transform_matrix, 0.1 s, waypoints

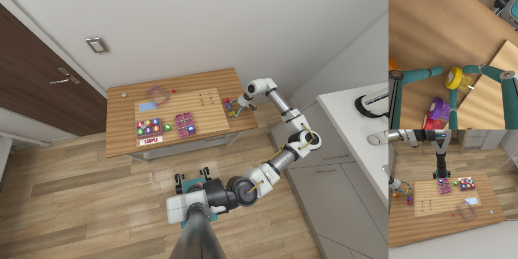R 541 -405 21, 0 17 -99, 1 99 17, 45, tips 0 -28 199, 26 14 200, -25 14 200. Base. Camera 146 -22 896, 35 -7 -93, -21 -98 -1
matrix: -1.000 0.007 0.002 0.541 0.007 0.985 0.171 -0.405 -0.001 0.171 -0.985 0.021; gripper: 0.045; thumb: 0.000 -0.028 0.199; index: 0.026 0.014 0.200; middle: -0.025 0.014 0.200
base: 0.000 0.000 0.000

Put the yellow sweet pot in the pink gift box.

gripper: 0.017; thumb: 0.000 -0.020 0.197; index: 0.011 0.006 0.195; middle: -0.010 0.006 0.195
